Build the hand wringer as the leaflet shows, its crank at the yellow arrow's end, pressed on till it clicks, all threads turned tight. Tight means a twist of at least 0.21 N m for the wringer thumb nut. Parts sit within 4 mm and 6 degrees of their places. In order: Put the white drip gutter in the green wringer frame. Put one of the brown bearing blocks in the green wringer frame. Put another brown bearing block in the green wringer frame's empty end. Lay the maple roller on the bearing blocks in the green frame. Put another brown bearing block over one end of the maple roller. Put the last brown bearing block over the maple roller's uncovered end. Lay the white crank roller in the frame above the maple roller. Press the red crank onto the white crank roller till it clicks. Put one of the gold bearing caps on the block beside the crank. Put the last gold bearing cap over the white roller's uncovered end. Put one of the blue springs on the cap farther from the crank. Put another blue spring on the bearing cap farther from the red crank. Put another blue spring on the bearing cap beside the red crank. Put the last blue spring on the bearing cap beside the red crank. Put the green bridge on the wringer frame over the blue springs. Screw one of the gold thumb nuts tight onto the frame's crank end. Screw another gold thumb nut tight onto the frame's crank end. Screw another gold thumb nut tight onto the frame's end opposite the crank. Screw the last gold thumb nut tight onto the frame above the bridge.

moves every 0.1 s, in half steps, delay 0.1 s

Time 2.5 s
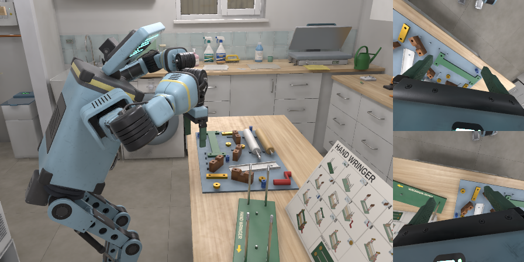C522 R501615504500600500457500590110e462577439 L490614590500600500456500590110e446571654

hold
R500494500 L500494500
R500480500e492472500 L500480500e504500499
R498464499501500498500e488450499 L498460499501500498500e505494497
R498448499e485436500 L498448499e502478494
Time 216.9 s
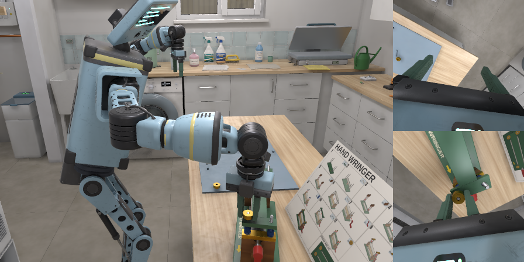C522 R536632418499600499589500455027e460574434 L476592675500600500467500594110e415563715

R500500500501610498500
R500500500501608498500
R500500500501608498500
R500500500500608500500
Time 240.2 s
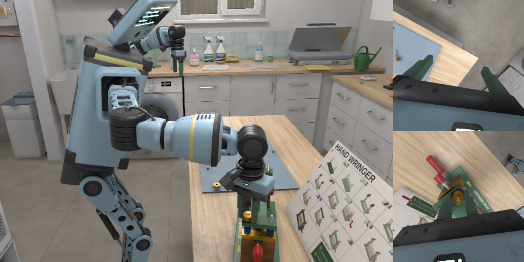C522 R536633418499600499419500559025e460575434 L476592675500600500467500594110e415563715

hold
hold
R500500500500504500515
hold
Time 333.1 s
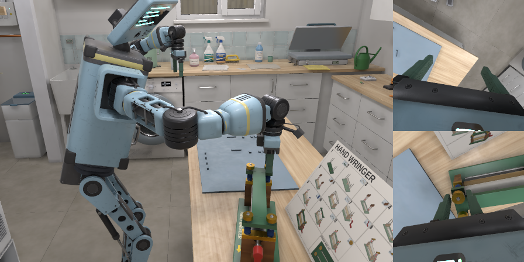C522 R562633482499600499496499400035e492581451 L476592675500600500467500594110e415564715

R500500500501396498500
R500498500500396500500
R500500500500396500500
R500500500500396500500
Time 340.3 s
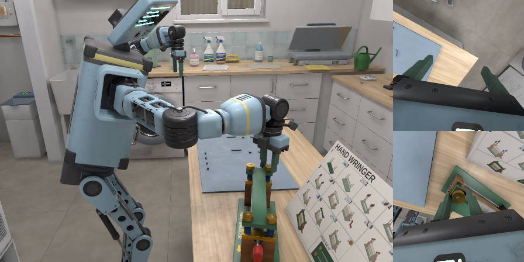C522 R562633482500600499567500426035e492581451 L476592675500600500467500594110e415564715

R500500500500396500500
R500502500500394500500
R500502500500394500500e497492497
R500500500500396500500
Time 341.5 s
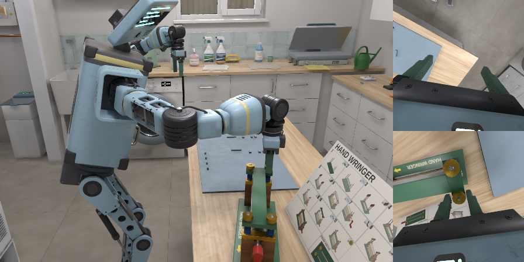C522 R562633482500600499506501600035e491581450 L476592675500600500467500594110e415564715

R500500500500442500465
R500500500500490500500
R500500500500538500500e500494500
R500500500500576500500
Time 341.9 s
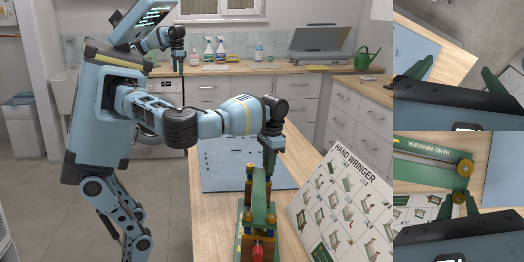C522 R562633482500600499479501598027e491581450 L476592675500600500467500594110e415564715

R500500500500600500500
R501500498500608500500
R501500498500608500500
R501500498500610500500
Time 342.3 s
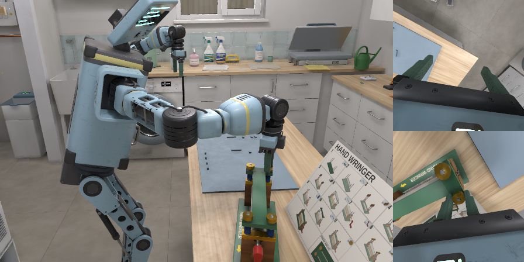C522 R562633483500600499549501587027e491581450 L476592675500600500467500594110e415564715

R501500498500610500500
R501500498500608500500
R501500498502610501500e502496501
R501500498502610501500
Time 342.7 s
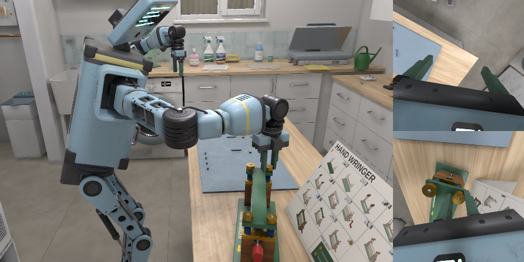C522 R562633483500600499597500524027e492581451 L476592675500600500467500594110e415564715

R499500498500610500500
R499500498499608502500
R499500498499610502500
R499500498500610500500
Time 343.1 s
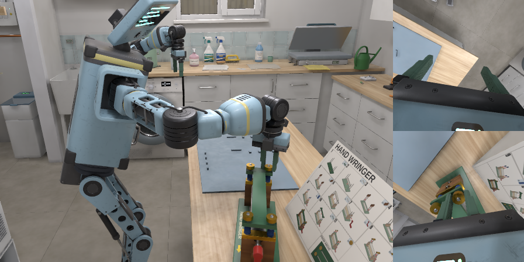C522 R562633483500600499584500446027e492581450 L476592675500600500467500594110e415564715

R499500498500610500500e497494497
R499500498499610502500
R498500499499608502500
R498500499502608501500
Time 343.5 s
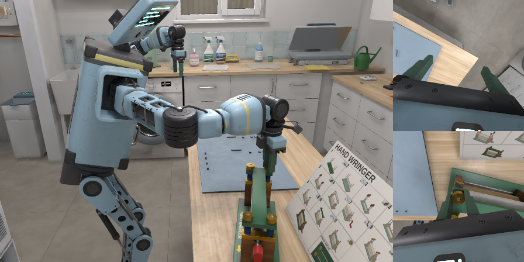C522 R562633483500600499518499402027e492581450 L476592675500600500467500594110e415564715

R498500499502608501500
R498500499500610500500
R498500499500608500500
R498500499502596501500
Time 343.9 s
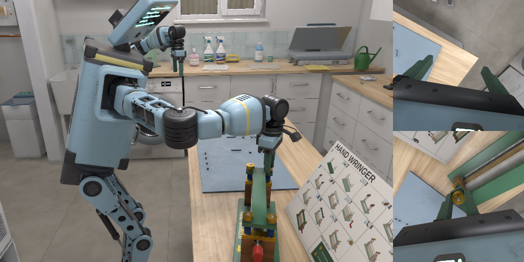C522 R562633482500600499441499419027e492581450 L476592675500600500467500594110e415564715

R498500499502584501500
R498500499500570500500
R498500499500558500500
R498500499500552500500e500494500
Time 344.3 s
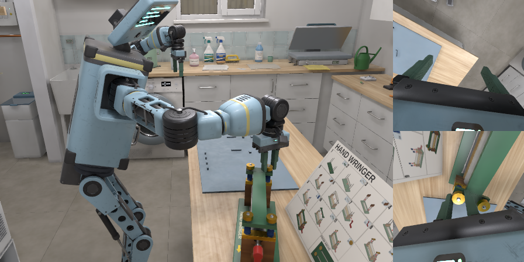C522 R562633482500600499406500465027e491582450 L476592675500600500467500594110e415564715

R498500499500550500500
R498500499500550500500
R499500502500548500500
R500500500500550500500
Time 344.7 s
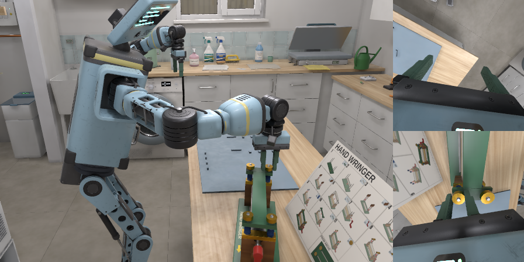C522 R562633482500600499400500502027e491581450 L476592675500600500467500594110e415563715

R500500500502548501500
R500500500502538501500
R500500500500492500500
hold
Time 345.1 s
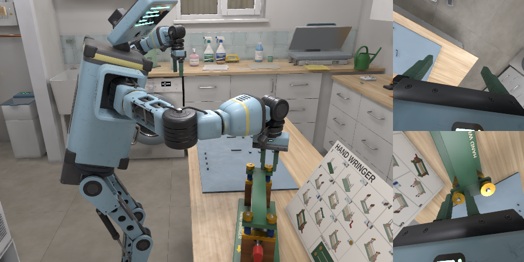C522 R562633482500600500403500525027e491581450 L476592675500600500467500594110e415563715

hold
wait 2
R500500500500506500500
R500500500500512500500
R500500500500512500500
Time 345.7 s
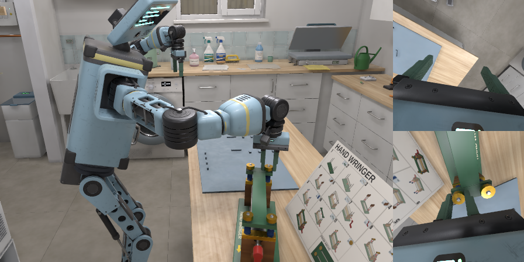C522 R562633482500600499402500521027e491581450 L476592675500600500467500594110e415563715

hold
hold
R500500500500502500513
hold
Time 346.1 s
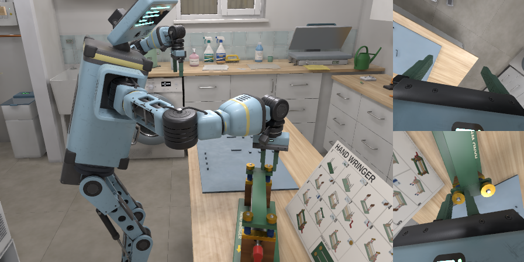C522 R562633482500600499403500525027e491581450 L476592675500600500467500594110e415563715

hold
hold
R500496500
R500482500
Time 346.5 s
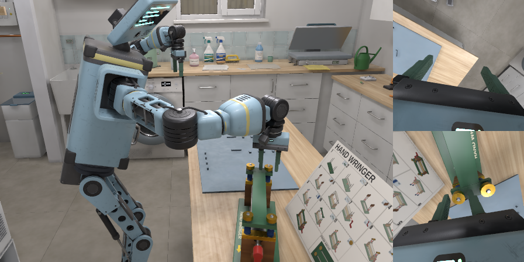C522 R562633482500600499403500526040e491581450 L476592675500600500467500594110e415563715

R496466501
R482450505
R464444509
R439446517
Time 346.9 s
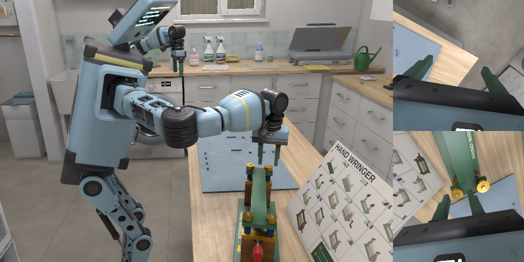C522 R560627483500600499403500526040e491580450 L476592675500600500467500594110e415563715

R422452520
R420460520
R431466518
R450476515
